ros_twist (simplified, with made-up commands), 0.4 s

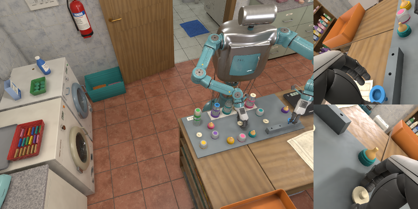R 554 -117 887, 0 0 -100, 98 22 0, 37, tips 16 21 124, 21 74 126, 4 72 125. L 606 171 982, 0 0 -100, -84 54 0, 47, tips 15 -16 124, 21 -78 126, 4 -78 125. Base. Camera 1315 -613 2063, -64 -5 -76, 3 100 -9

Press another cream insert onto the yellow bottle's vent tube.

right_twist: {linear: {x: 0.000, y: 0.000, z: 0.002}, angular: {x: 0.00, y: 0.00, z: 0.00}}
right_gripper: {position: 0.017}
right_thumb: {thumb_x: -0.002, thumb_y: 0.003, thumb_z: 0.000}
right_index: {index_x: 0.000, index_y: -0.009, index_z: -0.002}
right_middle: {middle_x: 0.000, middle_y: -0.004, middle_z: -0.001}
left_twist: {linear: {x: 0.000, y: 0.000, z: -0.001}, angular: {x: 0.00, y: 0.00, z: 0.00}}
left_gripper: {position: 0.046}
left_thumb: {thumb_x: 0.000, thumb_y: 0.000, thumb_z: 0.000}
left_index: {index_x: 0.000, index_y: 0.000, index_z: 0.000}
left_middle: {middle_x: 0.000, middle_y: 0.000, middle_z: 0.000}
cmd_vel: {linear: {x: 0.000, y: 0.000}, angular: {z: 0.000}}
